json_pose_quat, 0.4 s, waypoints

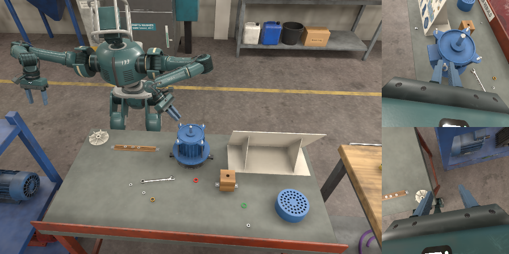R 415 -312 1088, 27 -6 -96, -1 -100 6, 62. L 380 373 992, 27 66 -70, 92 -38 0, 15. Base. Camera 1319 532 1839, -72 -7 -69, -8 100 -1
{"right": {"position": [0.415, -0.312, 1.088], "rotation": [0.032, 0.990, -0.001, 0.136], "gripper": 0.062}, "left": {"position": [0.380, 0.373, 0.992], "rotation": [0.215, -0.767, -0.513, -0.320], "gripper": 0.015}, "base": [0.000, 0.000, 0.000]}

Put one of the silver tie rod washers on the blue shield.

{"left": {"position": [0.381, 0.377, 0.992], "rotation": [0.217, -0.768, -0.512, -0.318], "gripper": 0.000}}
